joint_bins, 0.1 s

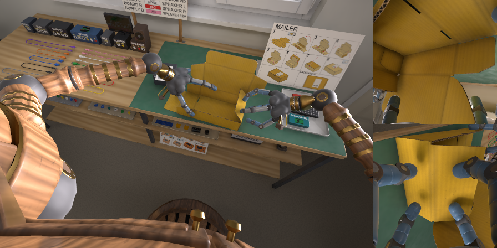R joints 65 54 -93 98 101 -63 -20, 653 -130 854, 5 81 -59, 74 36 57, 79, tips 0 -49 179, 49 0 179, -1 49 178, -49 1 179. L joints 61 70 -104 106 80 -43 -47, 700 134 847, 30 -59 -75, 9 80 -59, 195, tips 0 111 177, 117 0 175, 0 -111 178, -113 0 177. Torso joints 313. Base. Camera 100 18 1542, 50 14 -86, 26 -97 0

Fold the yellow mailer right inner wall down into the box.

123 134 126 131 120 130 140 104 128 128 128 128 128 128 128 128 128 128 128 128 128 128 128 128 128 128 128 255 128 128 128 128 128 128 128 128 128 128 128 128 127 128 128 128
